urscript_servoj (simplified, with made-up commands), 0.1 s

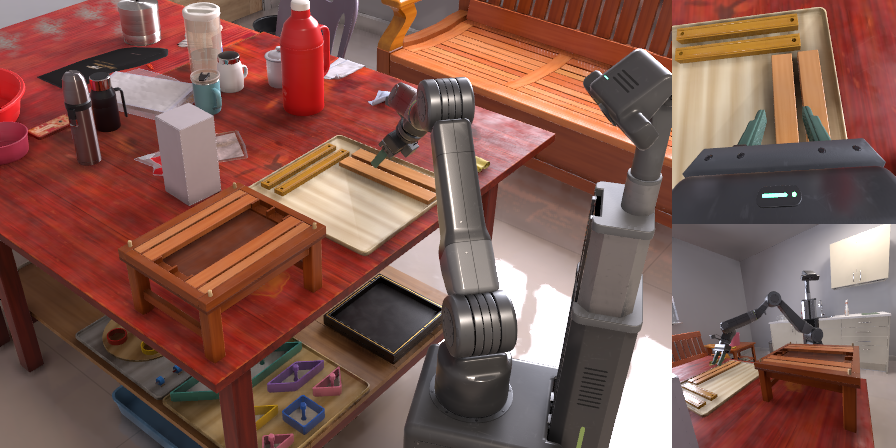R joints 64 52 54 30 49 125, 403 -650 74, 54 -24 -81, -41 -91 -1, 52. Torso joints 295. Base. Camera -37 1224 1201, 24 -79 -57, -96 -28 -1
servoj([1.1226, 0.9153, 0.9417, 0.5283, 0.8512, 2.1807])
rq_move(134)
set_torso([0.295])
set_base([0.000, 0.000, 0.0000])

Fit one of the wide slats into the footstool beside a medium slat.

servoj([1.1309, 0.9283, 0.9186, 0.5480, 0.8892, 2.1868])
rq_move(141)
